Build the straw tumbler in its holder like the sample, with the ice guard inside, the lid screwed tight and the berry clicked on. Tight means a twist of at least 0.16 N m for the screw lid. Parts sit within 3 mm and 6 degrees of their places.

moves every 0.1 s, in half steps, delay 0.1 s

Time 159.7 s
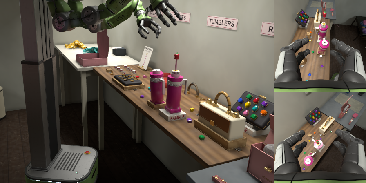C518 R548525590563571470457500410082t519451647i518549647m482549647r482451647e446524627 L526549657540558429413500451060t518538646i518461647m482461647r482538647e436546728

hold
hold
L500516486501500502500t500502500i500499500m500499500r500502500
L503534470504500502500t500508500i500493500m500493500r500507500
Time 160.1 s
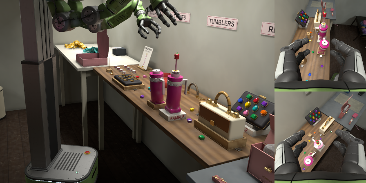C518 R548525590563571470457500410082t519451647i518549647m482549647r482451647e446524627 L526549657540558429413500451060t518538646i518461647m482461647r482538647e436546728

L507550455507500503500t500513500i500488500m500488500r500513500
L509562447507500503500t500516500i500483500m500483500r500516500
L511566441508498505500t500514500i500485499m500485500r500515500
L510568440508498505500
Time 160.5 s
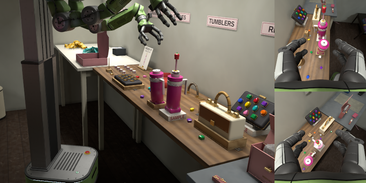C518 R547525590563571469457500410082t519451647i518549647m482549647r482451647e446524627 L528559648538561431413500451084t518550647i518451647m482451647r482550647e439547724

L509566443508500505500
L508566445507500503500
L511560450506500501500
L512556459
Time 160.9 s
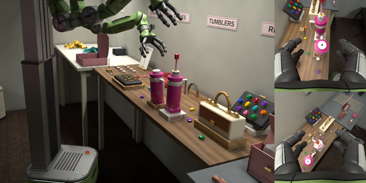C518 R548525590563571470457500410082t519451647i518549647m482549647r482451647e446524627 L531574635536567435413499451102t518559647i518441646m482441647r482559647e443546716

L510542470503500501500
L506530482
L504516491
L501512497
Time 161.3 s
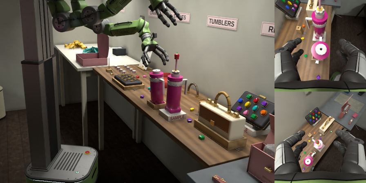C518 R548525590563571470457500410082t519451647i518549647m482549647r482451647e446524627 L533584628536569437413500451102t518559647i518441646m482441647r482559647e447546712

L500504500
L498502501
hold
hold
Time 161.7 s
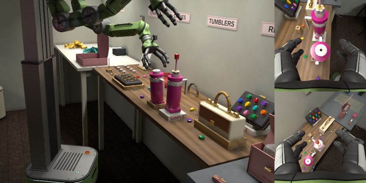C518 R547525590563571470457500410082t519451647i518549647m482549647r482451647e446524627 L534586627536569437413500451102t518559647i518441646m482441647r482559647e447546711

hold
L500512500t500494500i500506500m500504500r500496500
L501524497
L501530494497498499500m500504500r500496500
L501530494i500505501m500504500r500496500
